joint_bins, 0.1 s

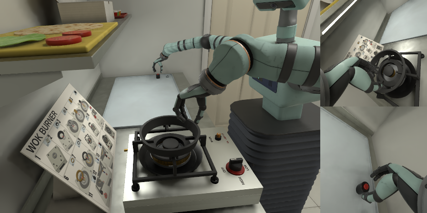R joints 50 86 -60 45 109 -47 27, 489 -736 63, 0 1 -100, 77 -64 0, 44, tips 13 11 104, 20 68 106, 5 68 106. L joints 95 96 -75 108 127 -66 16, 497 309 257, 0 0 -100, -82 57 0, 22, tips 13 -22 104, 20 -56 105, 5 -56 105. Torso joints 239. Base. Camera 616 755 537, -8 -88 -47, -99 11 -4

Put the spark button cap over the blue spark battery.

126 125 128 125 128 131 126 140 128 128 128 128 128 128 128 128 128 128 128 128 128 128 128 128 67 128 128 128 128 128 128 128 128 128 128 128 128 128
